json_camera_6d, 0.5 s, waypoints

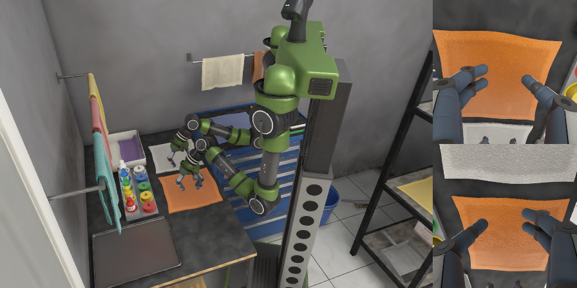R -182 96 1622, -2 81 58, 91 -23 35, 50, tips 0 -34 146, 12 33 147, -12 33 147. L -121 198 1480, -2 82 58, -95 16 -27, 49, tips 0 34 146, 12 -33 147, -12 -33 147. Base. Camera 1104, 0 -82 -58
{"right": {"position": [-0.182, 0.096, 1.622], "rotation": [-0.425, -0.530, 0.734, 0.905, -0.234, 0.355], "gripper": 0.050, "thumb": [0.000, -0.034, 0.146], "index": [0.012, 0.033, 0.147], "middle": [-0.012, 0.033, 0.147]}, "left": {"position": [-0.121, 0.198, 1.480], "rotation": [0.311, 0.552, -0.773, -0.950, 0.164, -0.266], "gripper": 0.049, "thumb": [0.000, 0.034, 0.146], "index": [0.012, -0.033, 0.147], "middle": [-0.012, -0.033, 0.147]}, "base": [0.000, 0.000, 0.000]}

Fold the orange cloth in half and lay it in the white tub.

{"right": {"position": [-0.164, 0.148, 1.633], "rotation": [-0.441, -0.524, 0.729, 0.898, -0.254, 0.360], "gripper": 0.050, "thumb": [0.000, -0.034, 0.146], "index": [0.012, 0.033, 0.147], "middle": [-0.012, 0.033, 0.147]}, "left": {"position": [-0.103, 0.249, 1.491], "rotation": [0.328, 0.548, -0.769, -0.945, 0.184, -0.272], "gripper": 0.049, "thumb": [0.000, 0.034, 0.146], "index": [0.012, -0.033, 0.147], "middle": [-0.012, -0.033, 0.147]}, "base": [0.000, 0.000, 0.000]}
